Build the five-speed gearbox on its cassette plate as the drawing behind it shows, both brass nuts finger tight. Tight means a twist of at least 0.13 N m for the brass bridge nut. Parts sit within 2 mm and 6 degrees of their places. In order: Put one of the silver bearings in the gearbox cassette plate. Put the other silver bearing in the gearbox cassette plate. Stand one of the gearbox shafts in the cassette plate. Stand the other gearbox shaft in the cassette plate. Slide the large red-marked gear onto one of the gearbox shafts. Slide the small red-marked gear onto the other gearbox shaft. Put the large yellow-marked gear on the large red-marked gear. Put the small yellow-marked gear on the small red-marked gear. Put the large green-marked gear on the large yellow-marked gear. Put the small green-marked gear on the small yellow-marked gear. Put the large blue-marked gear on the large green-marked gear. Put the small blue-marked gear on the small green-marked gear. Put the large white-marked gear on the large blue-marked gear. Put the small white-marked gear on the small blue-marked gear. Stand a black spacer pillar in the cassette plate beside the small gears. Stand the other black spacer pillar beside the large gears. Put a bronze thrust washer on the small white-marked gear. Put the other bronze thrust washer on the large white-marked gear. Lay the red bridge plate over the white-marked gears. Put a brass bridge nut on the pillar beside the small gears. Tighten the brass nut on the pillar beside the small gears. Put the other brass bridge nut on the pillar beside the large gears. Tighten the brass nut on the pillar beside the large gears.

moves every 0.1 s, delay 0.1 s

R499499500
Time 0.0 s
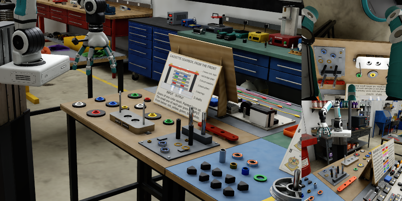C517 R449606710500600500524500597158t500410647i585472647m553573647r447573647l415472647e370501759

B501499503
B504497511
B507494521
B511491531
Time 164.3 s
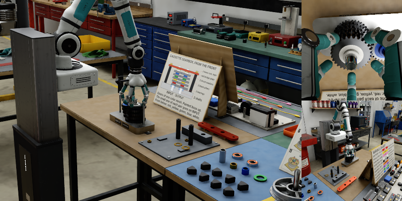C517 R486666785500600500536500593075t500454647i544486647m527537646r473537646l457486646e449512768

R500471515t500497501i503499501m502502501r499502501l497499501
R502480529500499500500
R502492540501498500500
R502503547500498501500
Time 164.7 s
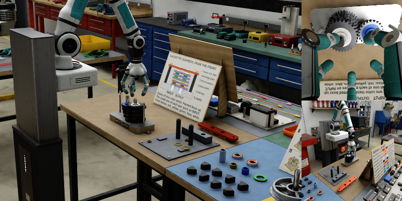C517 R487656795501600500535500594075t500454647i543486647m527537647r473537647l457486647e440507766

R503509549500498501500
R503512549501498500500
R503512549501498500500
R502512549501498500500
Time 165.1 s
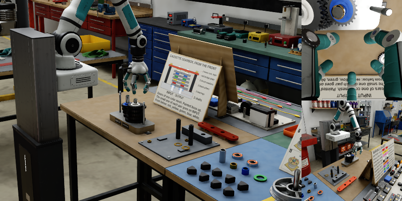C517 R488660817500600499532501595076t500453647i544485647m527537647r473537647l456486647e444513778

R502513549501498500500
R503513549501498500500
R503513548501498500500
R502516547501498500500
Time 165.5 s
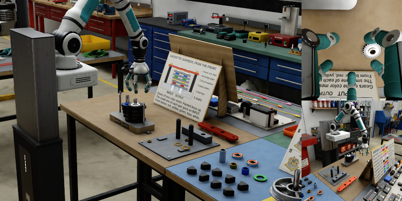C517 R489666839500600499529501596076t500453647i544485647m527537647r473537647l456486647e448521791

R502520545501498500500
R502526537
R502530526501499500500
R501525514
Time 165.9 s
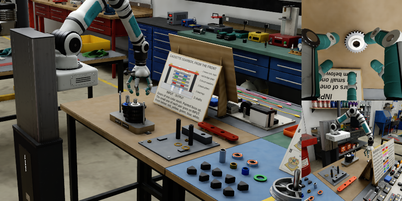C517 R490677858499600499527501596076t500453647i544485647m527537647r473537647l456486647e451534804

R500517504
R500509500
R500504499
hold
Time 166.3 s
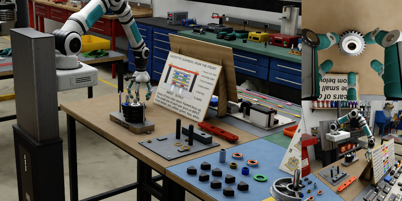C517 R490684861500600499526501597076t500453647i544485647m527537647r473537647l456486647e453541809

hold
hold
R499507498501499500500
R499516498501498500500
R500522498
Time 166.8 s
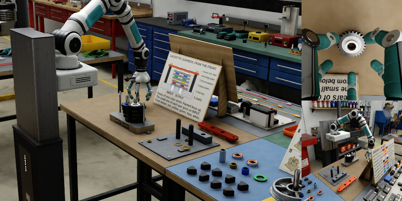C517 R490685861500600500526500597076t500453647i544485647m527537647r473537647l456486647e454542810

R500523499
R500520498
R500514498
R500506498
